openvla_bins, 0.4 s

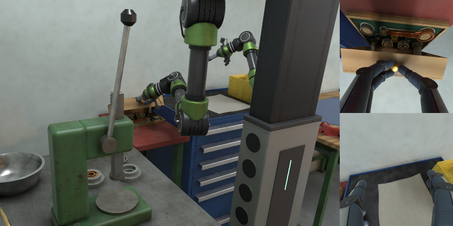R 255 -285 1781, -34 36 87, 91 -8 40, 126, tips 0 -75 146, 12 74 147, -12 74 147. L -133 -60 1560, -46 30 83, -85 13 -52, 7, tips 0 12 145, 12 -13 147, -12 -11 146. Base. Camera 1489, 6 -94 -33

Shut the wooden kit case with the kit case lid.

128 128 128 128 128 128 255 128 128 128 128 128 128 128 128 128 133 153 125 133 127 129 0 128 128 128 128 128 128 128 128 128 128 128 128
